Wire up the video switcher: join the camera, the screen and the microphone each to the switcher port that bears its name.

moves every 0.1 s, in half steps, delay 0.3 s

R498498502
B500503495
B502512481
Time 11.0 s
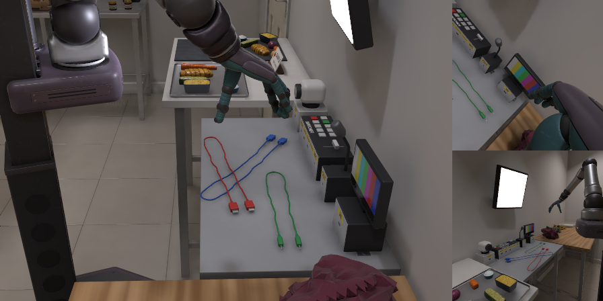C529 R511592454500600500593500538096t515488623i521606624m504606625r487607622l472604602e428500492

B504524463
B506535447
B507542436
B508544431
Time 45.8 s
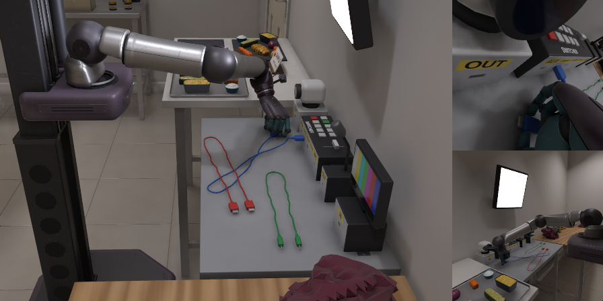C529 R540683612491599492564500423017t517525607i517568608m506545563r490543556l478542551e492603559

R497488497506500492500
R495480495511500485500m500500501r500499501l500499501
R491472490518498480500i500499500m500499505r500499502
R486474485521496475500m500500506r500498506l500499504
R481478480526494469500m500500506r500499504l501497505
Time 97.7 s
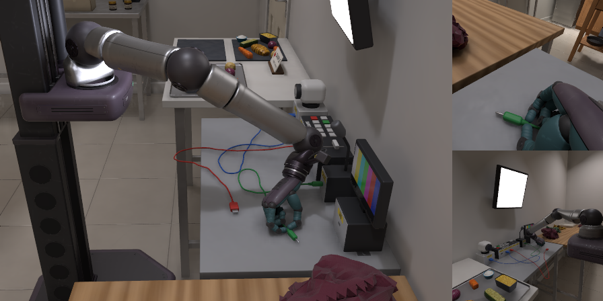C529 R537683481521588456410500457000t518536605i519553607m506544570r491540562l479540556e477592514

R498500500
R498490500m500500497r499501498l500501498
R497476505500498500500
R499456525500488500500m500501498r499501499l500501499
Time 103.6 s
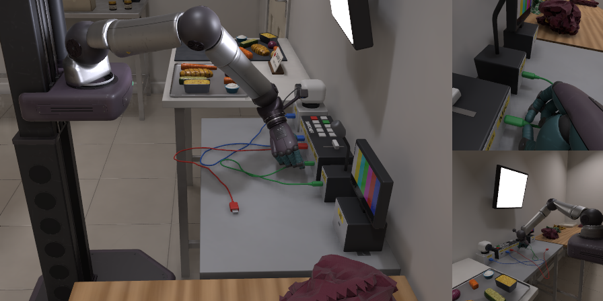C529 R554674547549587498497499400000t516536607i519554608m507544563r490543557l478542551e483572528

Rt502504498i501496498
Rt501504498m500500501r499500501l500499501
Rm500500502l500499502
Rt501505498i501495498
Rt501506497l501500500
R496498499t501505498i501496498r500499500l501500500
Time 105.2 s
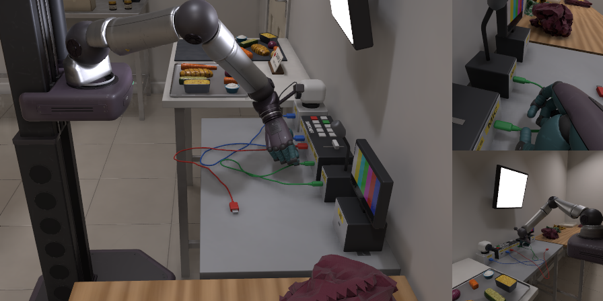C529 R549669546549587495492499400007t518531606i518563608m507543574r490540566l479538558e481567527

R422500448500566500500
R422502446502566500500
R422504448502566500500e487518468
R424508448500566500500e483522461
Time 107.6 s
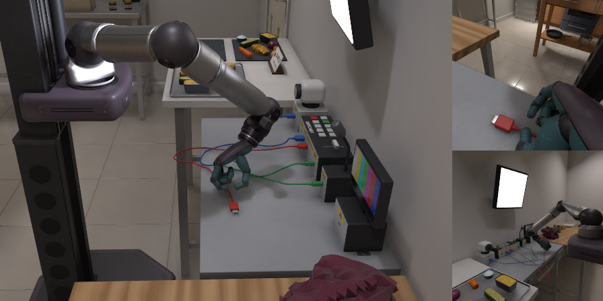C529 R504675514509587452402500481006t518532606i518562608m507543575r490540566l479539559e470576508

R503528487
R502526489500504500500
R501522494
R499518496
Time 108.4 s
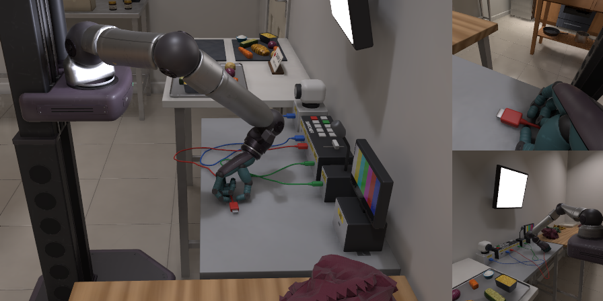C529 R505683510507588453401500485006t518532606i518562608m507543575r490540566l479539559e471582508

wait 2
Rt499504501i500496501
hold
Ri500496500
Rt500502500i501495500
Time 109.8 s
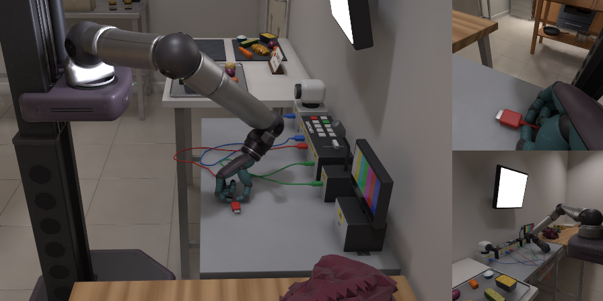C529 R505683510507588453401500485000t518534605i519553607m507543575r490540566l479539559e472582508

Ri500497499m500500497r500500497l501500498
Rm500500497l500500498
Rt500504499m500500497r500500497l500500498
Rm500500497r500500497l500500498
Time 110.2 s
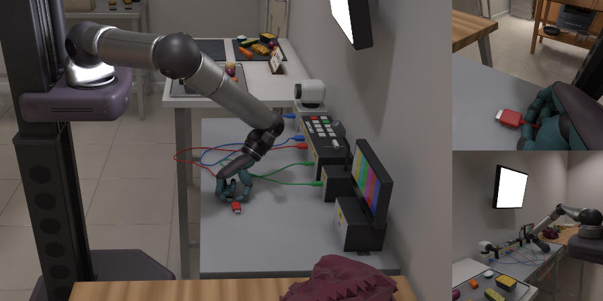C529 R505683510507588453401500485000t518536605i519553607m507544571r490540563l479539557e472582508

R498500500
R498492500i501496499m500500497r500501497l500501498
R500478498500498500500
R508462490500490500500i500497499m500501498
R520448481500478500500t500503499r500502500l500501500
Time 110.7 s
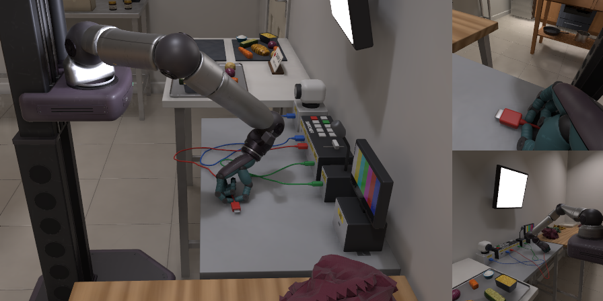C529 R505683510507588453401500485000t518536605i519553607m507544566r490540559l479540553e472582508

R536444467500460500500i500498499m500500501r500501501l500500501
R549446456500446500500m500500503r500500502
R558458448498438500500l501499502e482458494
R561474445498436500500
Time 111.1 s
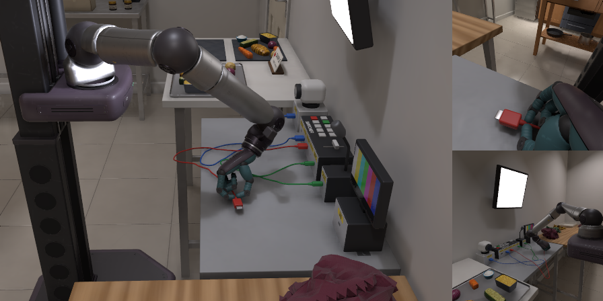C529 R507677508511588453403500478000t518536606i519553608m507545564r490542557l478541552e470576507

R563488443498434500500
R563496443500434500500
R563500443500434500500i500497499
R561504445500434500500t500504498i501496498l500501500
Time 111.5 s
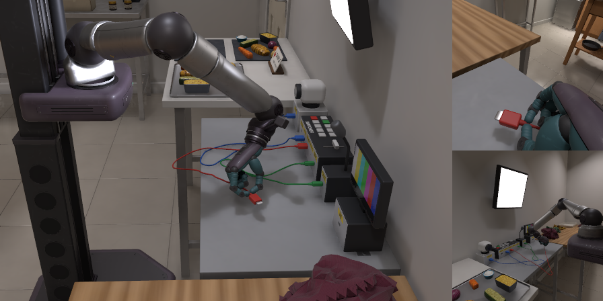C529 R516671501524588459414500449000t518536606i519553608m507544567r490541559l479540554e468571507

R561508443500434498500m500500499r499501499l500501499
R563512443500432498500t500505498m500500498r499501498l500501498
R563512443500432498500i500495497m500500497
R563508443500434500500r500501498l500501498e469508470
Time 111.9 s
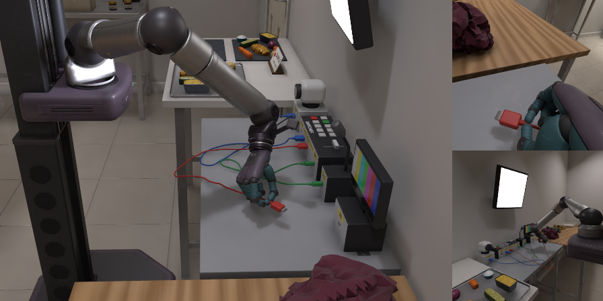C529 R528671492537588471439499421000t518536606i519553608m507544567r490541559l479540554e465567505

R562504447500438500500i501495497r500501498
R559502454500446500500m500501499
R554502467500460498500
R547502481500476498500
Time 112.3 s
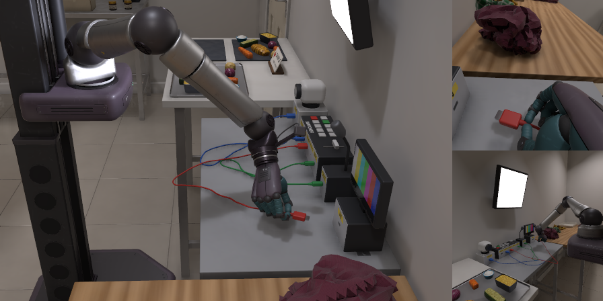C529 R539673483546588487474499403000t518537606i519553608m507544564r490542557l478541552e460567501

R537502493
R527502500i500496498
Rt500503499i500497499m500499501r500500501l501499501
Rm500499503r500499502l501499502
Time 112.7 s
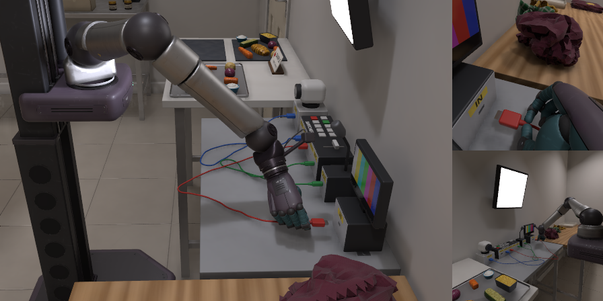C529 R550674476547588500501499400000t518536606i519553608m507545563r490543556l478542551e458570498

Rr500499503
Rm499499503l500499502
hold
hold
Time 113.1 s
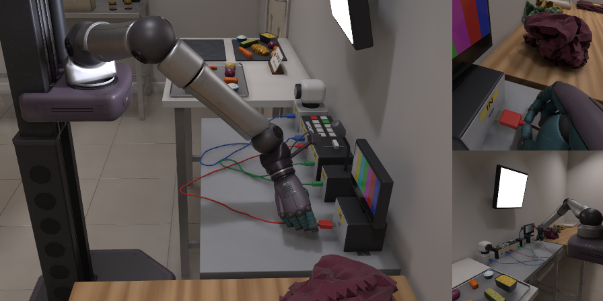C529 R552674476548588500502499400000t518536607i519553608m507544565r490542558l479541553e460571499

R500498502503498497500
R502498502506496492500
R504498499510494490500
R504498499510494490500
R506498499
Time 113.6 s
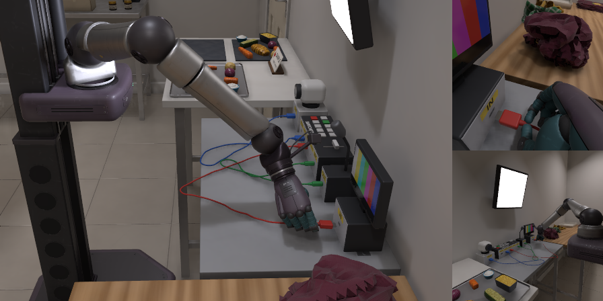C529 R553674476549587502503501400000t518536607i519553609m506543567r490542559l478540554e459571498

R509498502
R511498502
R509498504
R507498503
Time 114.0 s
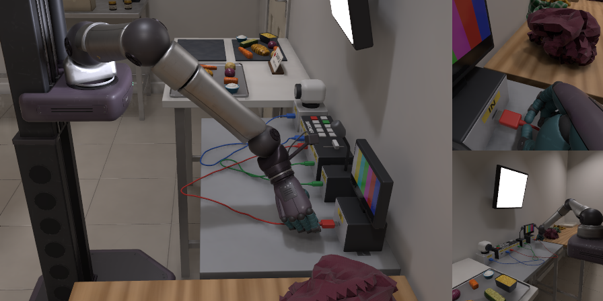C529 R554674476553585507505505400000t518536607i519553609m506543567r490542559l478540554e457572497

hold
Rt501504498i501496497r500500501
Rr500499500
Rt501505498i501495497m500501499r500500499l501501499
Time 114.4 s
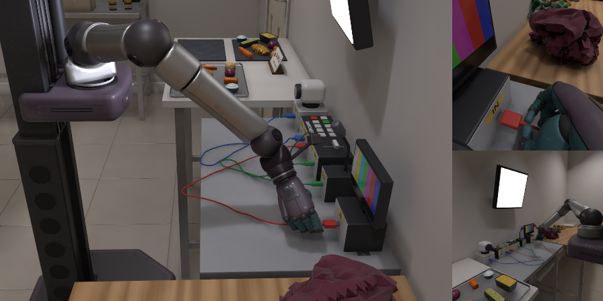C529 R555674476553585507505505400000t517537607i519553609m506543567r490542559l478540554e458572497

Rm500501498r500501498l501501498
R503496503t501506498i501494497m500500497r500501498
R509496504m500500497r500501498l500501498
R514496507m500501498r500501498
R516498509
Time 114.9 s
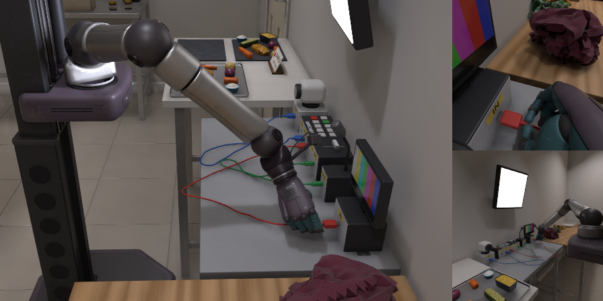C529 R555674476553585507505505400000t517537606i519553608m506544566r490542558l479541553e458573497

R519496510500498498500
R521496512
R523494511
R525494513
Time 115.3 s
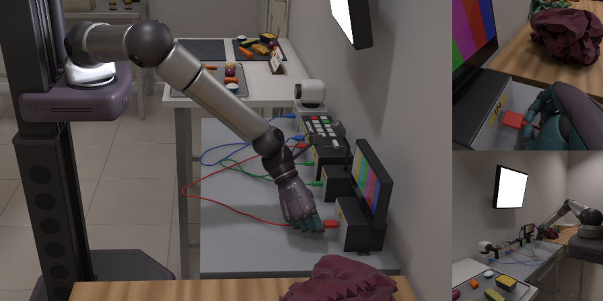C529 R556674476553585507505505400000t515537606i519554609m506545563r490543556l478542551e459573498

R526494515502496498500
R522496514
hold
R519496512500498500500
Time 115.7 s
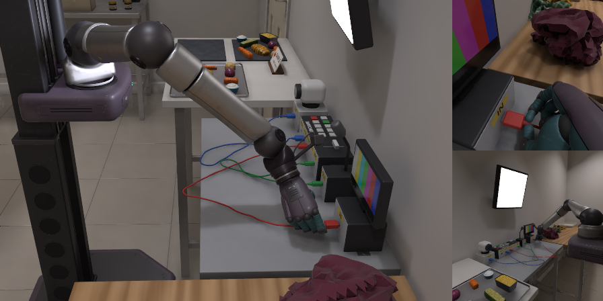C529 R558674477553585507505505400000t515537606i519554609m506545563r490543556l478542551e460574498

hold
hold
hold
R512496509
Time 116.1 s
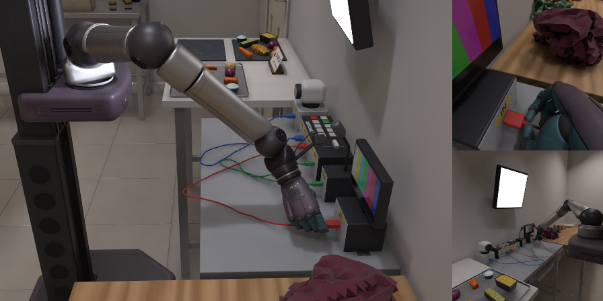C529 R558674477553584507505505400000t515537606i519554609m506545563r490543556l478542551e460574498

R507496505500498500500
R500498502
R496498501500500500500
R494498501
R492498502e497504495
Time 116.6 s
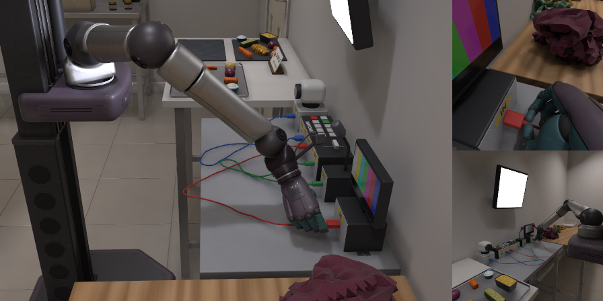C529 R558674477553584507505505400000t515537606i519554609m506545563r490543556l478542551e460574498

hold
Rt502504498i501494497
hold
Rm500499501r500500501l500499501
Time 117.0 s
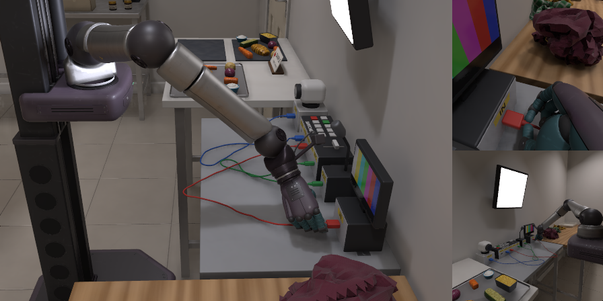C529 R558674477553584507505505400000t516537606i519554609m506545563r490543556l478542551e459573498

Rt501505497i501494496
Rr499500500
R496496501t500503499i501497498
R496494501t498491505i499509504m500500504r500498503l501499502
R492490502t496479508i497525507r501497506l501498506
R490484500t498475508i496530507m500500509r501498508l501499504
R482474500t498482504
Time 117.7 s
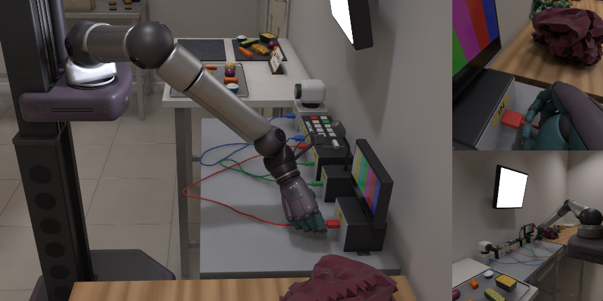C529 R557674477553585507505505400000t517537607i519554609m506544564r489543557l478541552e459573497

R471462498t499490501l500500502
R452454499i500502500m500500502r499500502
R430448498t501498500
R411448496l500500502e430434483
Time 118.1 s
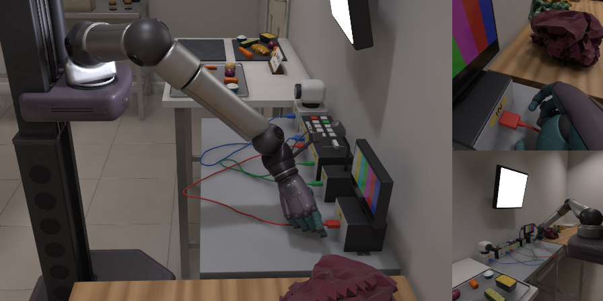C529 R556672477553585507505505400034t515514615i515582616m506544572r491540565l479539557e457571497

R396448495e420432483
R390448494e415432487
R388448495e413430495
R401454496e420438500
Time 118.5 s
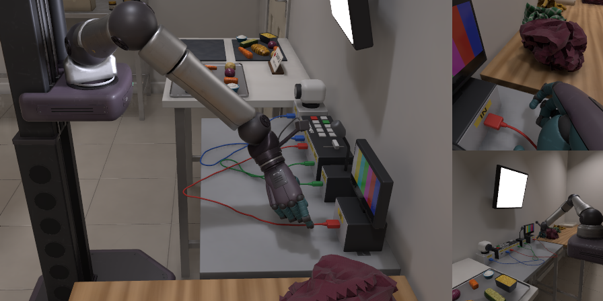C529 R546664476553584507505505400039t515510615i515584616m506544574r490540566l478539559e449561495

R421464497e437452504
R449476499e458470504
hold
hold
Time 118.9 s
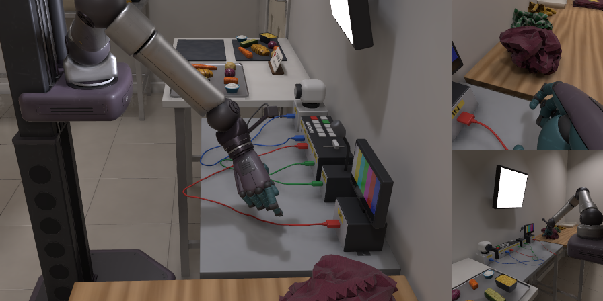C529 R528656475553584507505505400039t515510615i515584616m506544574r490540567l478539560e435550493

hold
hold
hold
hold
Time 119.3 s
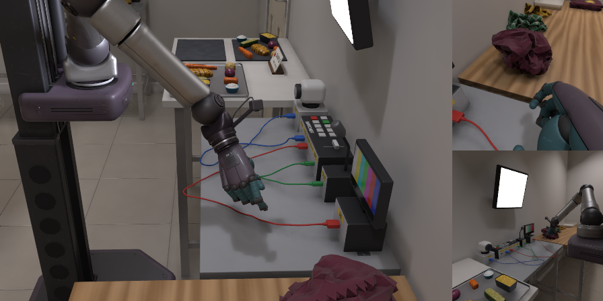C529 R522653474553584507505505400039t515510615i515584616m506544574r490540567l478539560e429546494

hold
hold
hold
hold
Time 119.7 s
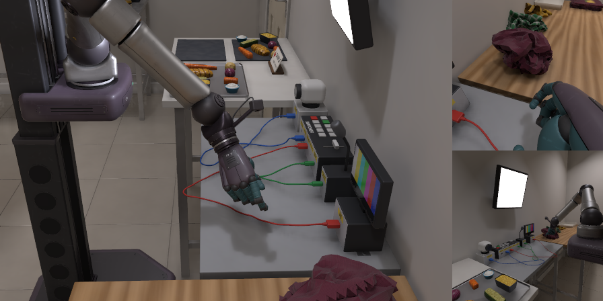C529 R522653474553584507505505400039t515510615i515584616m506544574r490540567l478539560e429546494

hold
hold
hold
hold
